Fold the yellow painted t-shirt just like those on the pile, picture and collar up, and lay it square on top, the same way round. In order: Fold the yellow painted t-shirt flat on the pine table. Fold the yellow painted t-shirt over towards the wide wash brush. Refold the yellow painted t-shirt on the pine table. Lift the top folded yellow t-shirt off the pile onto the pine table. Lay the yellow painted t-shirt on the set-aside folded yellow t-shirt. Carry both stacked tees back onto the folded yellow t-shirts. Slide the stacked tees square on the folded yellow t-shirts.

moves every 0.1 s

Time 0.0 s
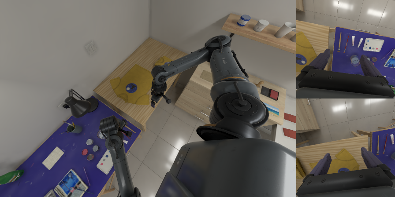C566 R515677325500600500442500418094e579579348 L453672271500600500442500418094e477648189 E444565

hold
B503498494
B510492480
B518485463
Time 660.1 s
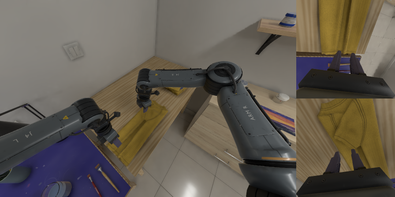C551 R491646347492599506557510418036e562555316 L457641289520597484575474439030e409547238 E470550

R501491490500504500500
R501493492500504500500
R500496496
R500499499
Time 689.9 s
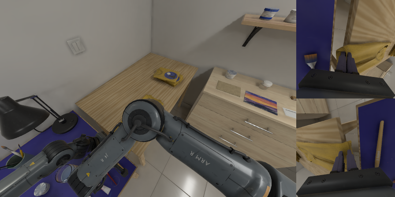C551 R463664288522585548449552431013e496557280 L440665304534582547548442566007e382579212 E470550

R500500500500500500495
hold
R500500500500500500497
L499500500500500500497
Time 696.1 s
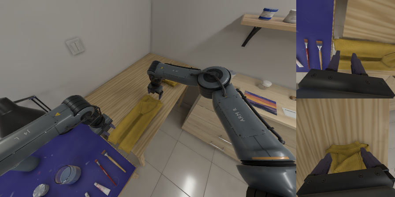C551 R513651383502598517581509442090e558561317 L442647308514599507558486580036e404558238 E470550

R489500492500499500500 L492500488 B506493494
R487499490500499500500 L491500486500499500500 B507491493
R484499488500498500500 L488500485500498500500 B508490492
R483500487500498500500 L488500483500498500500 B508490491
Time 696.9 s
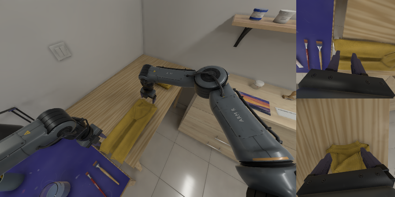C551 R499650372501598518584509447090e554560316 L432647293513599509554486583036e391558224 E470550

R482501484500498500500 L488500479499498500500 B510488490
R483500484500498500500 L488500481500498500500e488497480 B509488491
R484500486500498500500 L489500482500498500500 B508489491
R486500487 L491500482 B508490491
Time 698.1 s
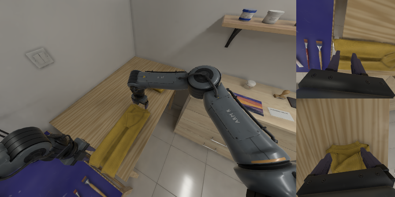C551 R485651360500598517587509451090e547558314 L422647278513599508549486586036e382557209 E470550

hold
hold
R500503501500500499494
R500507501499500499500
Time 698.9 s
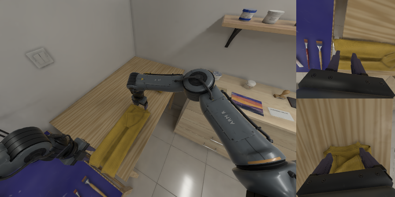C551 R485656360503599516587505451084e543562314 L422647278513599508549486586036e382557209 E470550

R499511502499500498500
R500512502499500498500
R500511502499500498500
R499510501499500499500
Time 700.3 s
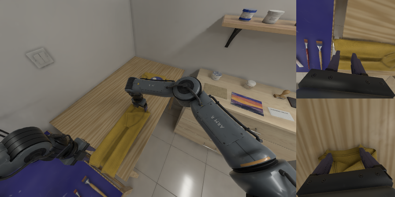C551 R485664362507599512587500451084e536568312 L422647278513599508549486586036e382557209 E470550

R500503500
R500503500
R500503500
R500502500
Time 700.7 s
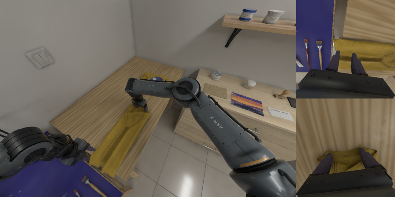C551 R485666362507599512587500451084e536569312 L422647278513599508549486586036e382557209 E470550

R500503500
R501504500
R501504501
R501504502
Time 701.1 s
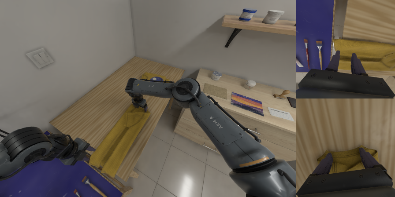C551 R485666362507599512587500451084e535570312 L422647278513599508549486586036e382557209 E470550

R502503503
R503503504
R504503504
R504502505
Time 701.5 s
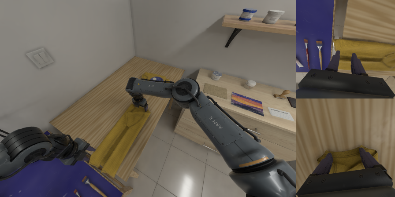C551 R486666363506599512587500451084e535570312 L422647278513599508549486586036e382557209 E470550

R505502506
R504502506
R504502506
R504502505
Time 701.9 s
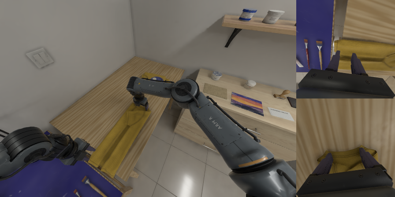C551 R487666366506599512587500451084e535570312 L422647278513599508549486586036e382557209 E470550

R504502506
R505502507
R504502507
R504502507
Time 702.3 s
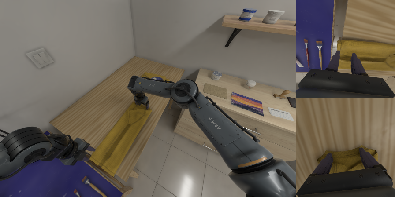C551 R489666368507599512587500451084e535571312 L422647278513599508549486586036e382557209 E470550

R504502506
R505502506
R505502506
R504502507
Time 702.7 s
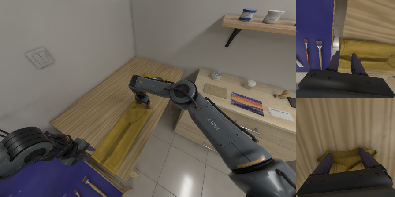C551 R490666371506599512587500451084e534572312 L422647278513599508549486586036e382557209 E470550

R504502507
R504502506
R504502505
R503502505
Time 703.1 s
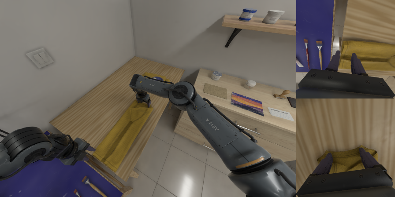C551 R492666373506599512587500451084e533573311 L422647278513599508549486586036e382557209 E470550

R503502505
R503502504
R503502504
hold
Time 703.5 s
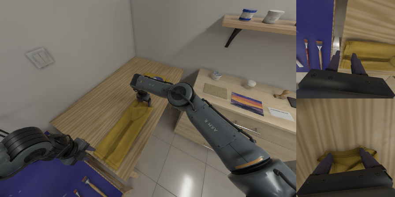C551 R493666375506599512587500451084e532574311 L422647278513599508549486586036e382557209 E470550

hold
hold
R501498500
R501494500500501499500
R500490500
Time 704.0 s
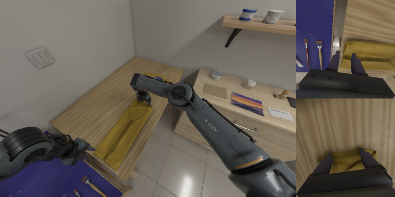C551 R493665375507599512587500450084e532573311 L422647278513599508549486586036e382557209 E470550

R498488499
R499489499
R500491498500500500494
R498492493500503500500
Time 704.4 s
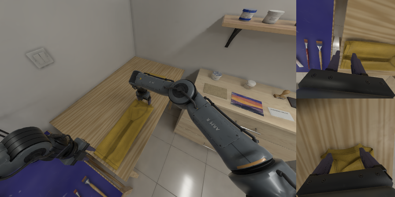C551 R493660375507599512586500450084e533570311 L422647278513599508549486586036e382557209 E470550

R496491488500505501494
R495491486500506502500
R495492485500507502500
R494492483500507502494
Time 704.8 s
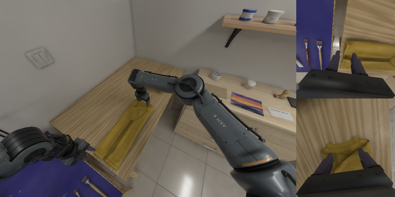C551 R490656369506599512581502442078e538566313 L422647278513599508549486586036e382557209 E470550

R493491482500507502500
R493491482499508502494
R493491481499508502500
R493491479500509502500e506490501
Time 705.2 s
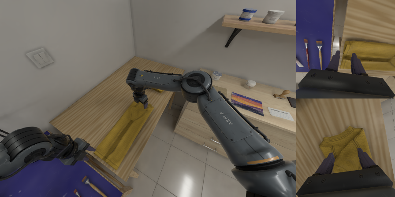C551 R487652361505599511574504433072e543563314 L422647278513599508549486586036e382557209 E470550

R492491477500509502494e504487500
R491492476500509502500e503488499
R491492475500509502494e503489499
R491492473499510502500e501488498
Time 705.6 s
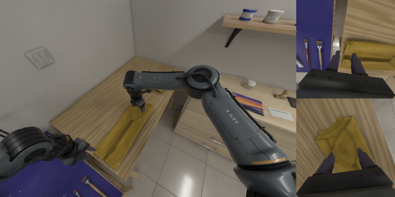C551 R483648350503599511563507423066e545557314 L422647278513599508549486586036e382557209 E470550

R490493472499510502494e501490498
R490494470500510502500e497489497
R490495469500511501494e496491497
R488496467500512501500e493492496
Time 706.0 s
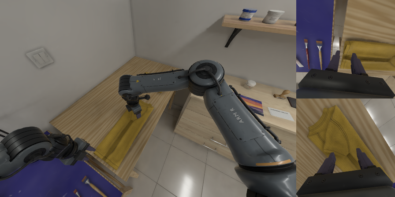C551 R478645337502599511550508414066e544552313 L422647278513599508549486586036e382557209 E470550

R488497465500512501500e490490494
R487497464500512501494e490491494
R487499464499512502500e489496495
R487500464499512502494e488494494
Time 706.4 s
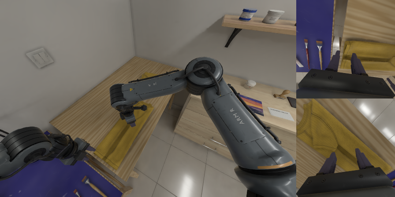C551 R472644321502599511532509406060e539549310 L422646278513599508549486586036e382557209 E470550

R487500463500512501500e484494492
R487501463500512501500e482498492
R487503463500512501494e482497491
R488503464500512501500e479495488
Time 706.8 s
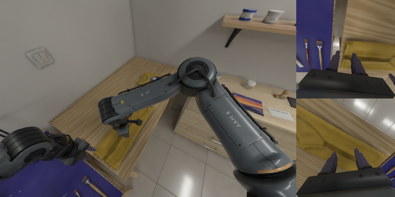C551 R467645307502599510516510402054e532547307 L422647278513599508549486586036e382557209 E470550

R488504465500512501494e481498489
R488505466500511501500
R488505467500511501500
R488505469500511502494e481500488
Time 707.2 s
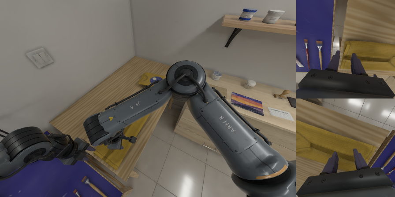C551 R461646292503599511498511401048e523548302 L422646278513599508549486586036e382557209 E470550

R489506471500511502500e481497486
R490506474500511501494e483501488
R491506476500510501500
R492506478500510501500 L500502500
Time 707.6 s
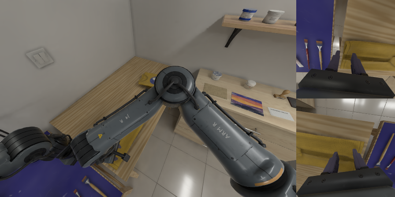C551 R456649279502599510481511402044e515548297 L422647278513599508549486586036e382557209 E470550

R493507481500510501494 L501504501
R494507484500508501500 L501506502
R494506487501506501500 L501506503
R495506490501505501500 L501507502500500501500
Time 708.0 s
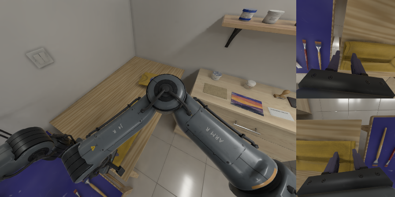C551 R453652271502599510468511406042e510552294 L422649278513599508549486586036e382558210 E470550

R496506492501505501500 L502507502
R498506494501504501500 L502507502
R498506495500504500500 L501508502
R498506497500504500500 L501508503500500501500
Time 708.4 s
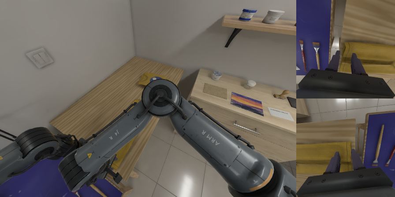C551 R451655267502599512460512409036e507555292 L423652279512599508549487586036e383560212 E470550

R498506498501504501500 L501508503
R499505499501504501500 L502508503
R499505499500503500500 L502508502
R499504500500503500500 L501507502
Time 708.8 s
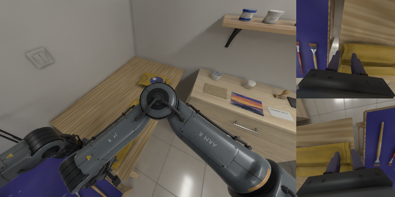C551 R451657267502599512455512412036e506557291 L424656281511599508549487586036e384562214 E470550

R500504500501503501500 L500506502
R500504500501503501500 L501505502500500501500
R500504500500503500500 L501505501
hold
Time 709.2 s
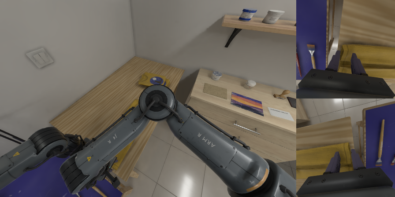C551 R451659267502599513451513414036e505558291 L424658281510599508549488586036e384563215 E470550

hold
R499500500
hold
R500501500 L501500500
R500503500 L501503500
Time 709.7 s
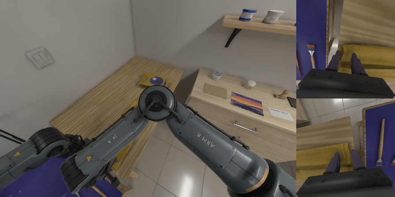C551 R450660267503599513450512414036e505559291 L424658281510599508549488586036e384563215 E470550

R500505500500500501500 L501506500
R500506499 L500507500
R500507500e498501498 L500508500
R500507500 L500509500
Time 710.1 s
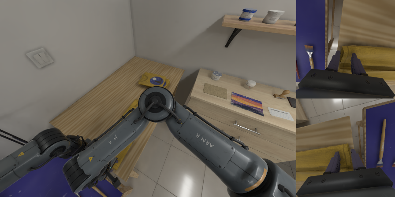C551 R450662267502599513450512414036e505560291 L424661281511599508549488586036e384565216 E470550

R500507499 L500508499
R500507499 L501507499
R499505500501500501500 L501507500
R500503500
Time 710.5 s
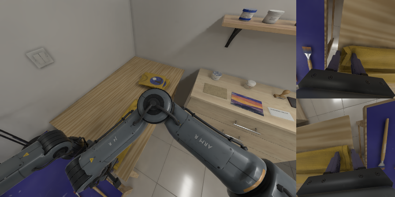C551 R450665267501599514450512414036e504561291 L425665281510599508549488586036e385567216 E470550

hold
R500500500
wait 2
R500501500 L500501500
R500502500 L500502500
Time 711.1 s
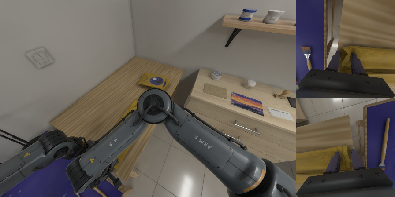C551 R450665267501599514450512414036e504561291 L425665281510599508549488586036e385567217 E470550

R500502500 L500502500
R500502501 L500502500
R500503501 L500503500
L500503500
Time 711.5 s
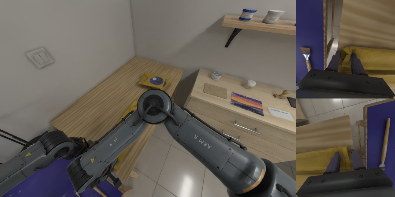C551 R450666267501599513450512414036e504562291 L425666281511599508549488586036e385568217 E470550

R500503501500500500500 L500503500
hold
R500502501 L500502500
hold
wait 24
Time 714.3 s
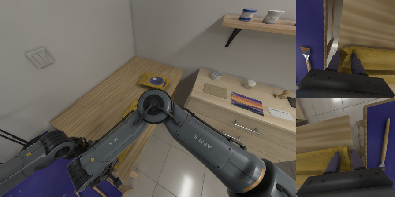C551 R450666267501599513451512414036e504562291 L425666281510599508549488586036e385568217 E470550

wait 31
R500502501501500500495 L500502500500500500495
R500503501 L500503500
R501503502501500500494 L501503501500500499494
L501503502
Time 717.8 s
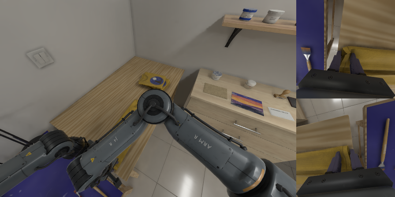C551 R450666267501599513451512414030e504562291 L425666282511599508549488586030e385568217 E470550

R503503505501500499494 L503504504500500500494
R503503506 L503504504500500500500
R504503506502500500494 L503503503501501499494
R504503506503500499500 L503503503502501499500
